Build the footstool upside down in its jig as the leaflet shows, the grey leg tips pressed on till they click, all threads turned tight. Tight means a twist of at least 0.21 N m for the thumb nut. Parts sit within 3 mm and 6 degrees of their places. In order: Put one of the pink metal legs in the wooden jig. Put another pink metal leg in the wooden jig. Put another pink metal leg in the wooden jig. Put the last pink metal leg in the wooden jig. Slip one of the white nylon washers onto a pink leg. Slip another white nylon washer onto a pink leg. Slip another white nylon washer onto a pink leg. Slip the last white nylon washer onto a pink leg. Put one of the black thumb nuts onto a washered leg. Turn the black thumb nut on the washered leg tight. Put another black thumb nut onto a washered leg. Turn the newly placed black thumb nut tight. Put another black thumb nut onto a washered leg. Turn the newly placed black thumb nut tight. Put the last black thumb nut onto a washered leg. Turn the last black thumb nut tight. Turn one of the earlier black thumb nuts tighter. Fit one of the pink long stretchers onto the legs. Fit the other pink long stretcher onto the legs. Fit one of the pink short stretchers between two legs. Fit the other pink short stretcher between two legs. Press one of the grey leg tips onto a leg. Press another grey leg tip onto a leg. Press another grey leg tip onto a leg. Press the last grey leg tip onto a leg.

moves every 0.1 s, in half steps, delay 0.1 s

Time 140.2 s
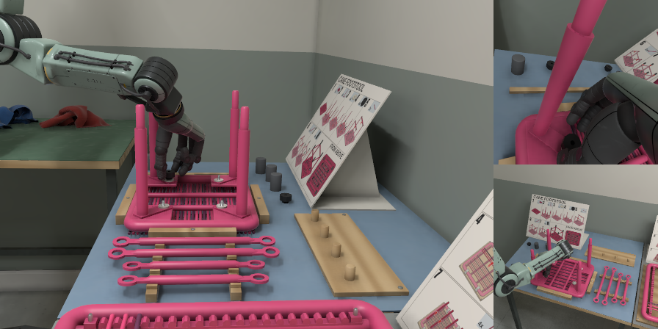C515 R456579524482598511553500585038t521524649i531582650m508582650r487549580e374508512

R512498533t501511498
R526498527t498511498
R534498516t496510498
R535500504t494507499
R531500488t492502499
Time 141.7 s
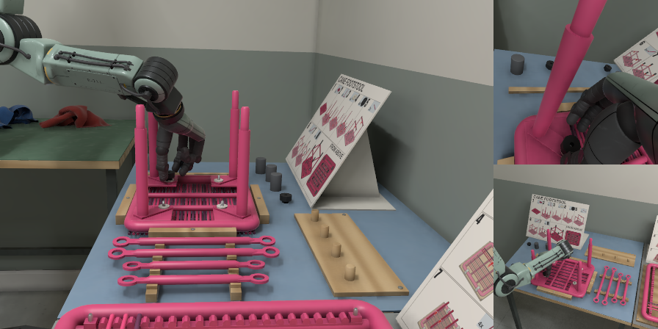C515 R456579524482598511553500585041t516522649i531582650m508582650r487549580e374508512

R510502533t506507500
R523500525t503511499
R532498518t499514498
R535498504t497514498
R535498490t493513498
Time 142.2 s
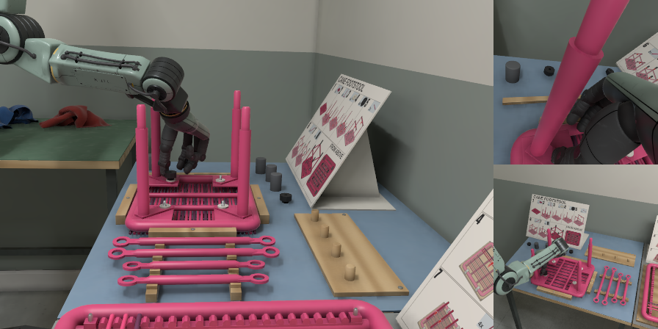C515 R459579530481598511554501584036t529527649i531582650m508582650r487549580e375507514

R527498476t491506499
R514500468t490500500
R498500468t493497500
R482500472t493492501
R471502481t496488502
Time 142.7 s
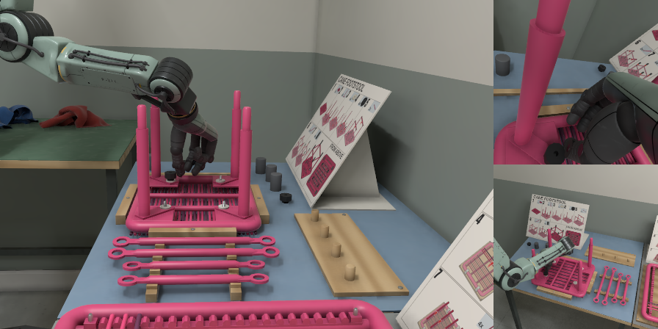C515 R463579524482598511554500584019t518543646i531582650m508582650r487549580e380506511

R467502492t499486503
R468502504t503487503i500501500
R468504516t507485504
R473504528t510484504
R478506535t517484504
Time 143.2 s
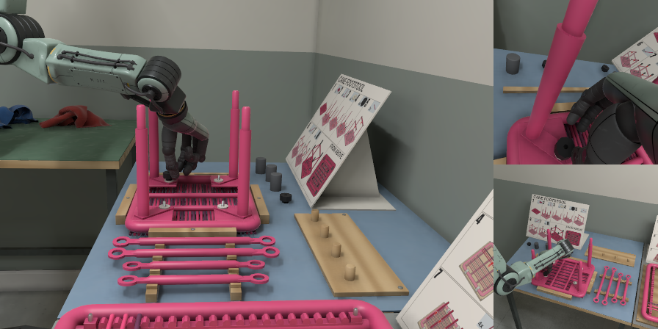C515 R459578524484598511553500585028t503535646i531582650m508582650r487549580e375507512

R488508536t522487504
R498508534t527493504
R507508525t531498503
R510508515t531504502
R506506513t532510500
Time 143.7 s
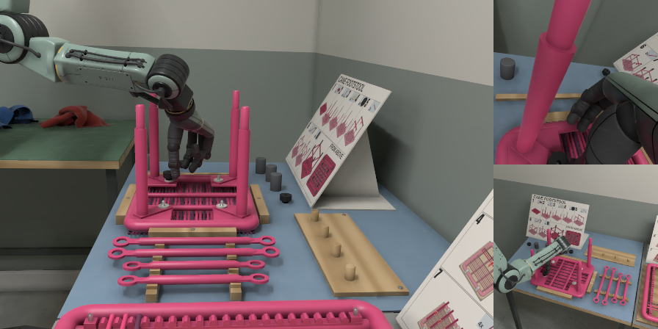C515 R462578528483598509552501585047t507516648i531583650m508582650r487549580e377507513

R498502518t530515499
R492494519t528516498
R486484514t526514498
R486480502500502498500t506505499
R491482489500494496500t488499501
